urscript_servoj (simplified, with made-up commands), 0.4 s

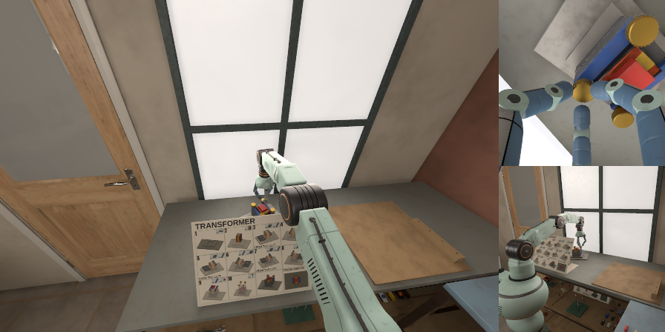R joints -3 64 35 -1 77 -119, 699 37 118, 0 -1 -100, -54 84 -1, 21, tips 0 -19 146, 16 9 146, -16 9 146. Torso joints 321. Base. Camera 57 198 734, 84 -11 -53, -13 -99 0
servoj([-0.0569, 1.1211, 0.6147, -0.0136, 1.3395, -2.0817])
rq_move(217)
set_thumb([0.000, -0.019, 0.146])
set_index([0.016, 0.009, 0.146])
set_middle([-0.016, 0.009, 0.146])
set_torso([0.321])
set_base([0.000, 0.000, 0.0000])

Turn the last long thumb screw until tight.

servoj([-0.0575, 1.1251, 0.6143, -0.0134, 1.3379, -2.8462])
rq_move(215)
set_thumb([0.000, -0.019, 0.147])
set_index([0.017, 0.010, 0.147])
set_middle([-0.017, 0.009, 0.147])
set_base([0.000, 0.000, 0.0002])
